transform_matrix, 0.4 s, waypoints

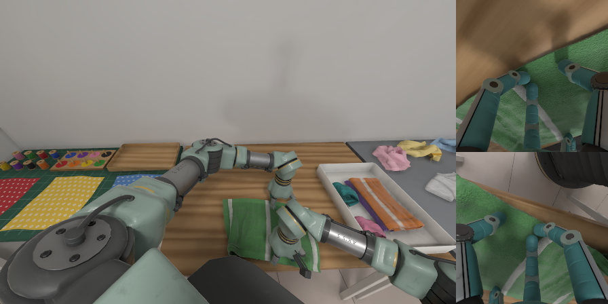R 378 55 802, -1 0 -100, -46 89 0, 32, tips 0 -48 147, 10 6 147, -10 6 147. L 558 150 802, 0 0 -100, 46 -89 0, 33, tips 0 49 147, 10 -6 147, -10 -6 147. Base. Head 37 39. Camera 95 53 1441, 61 47 -63, 61 -80 0
right matrix: -0.889 -0.458 -0.006 0.378 -0.458 0.889 -0.004 0.055 0.007 -0.001 -1.000 0.802; gripper: 0.032; thumb: 0.000 -0.048 0.147; index: 0.010 0.006 0.147; middle: -0.010 0.006 0.147
left matrix: 0.885 0.465 -0.003 0.558 0.465 -0.885 -0.002 0.150 -0.004 0.001 -1.000 0.802; gripper: 0.033; thumb: 0.000 0.049 0.147; index: 0.010 -0.006 0.147; middle: -0.010 -0.006 0.147
base: 0.000 0.000 0.000
head: 0.650 0.682

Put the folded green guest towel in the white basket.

right matrix: -0.889 -0.458 -0.005 0.379 -0.458 0.889 -0.003 0.056 0.006 0.000 -1.000 0.797; index: 0.010 0.006 0.146
left matrix: 0.878 0.479 0.001 0.559 0.479 -0.878 -0.001 0.150 0.000 0.001 -1.000 0.798; middle: -0.011 -0.006 0.147
head: 0.649 0.682
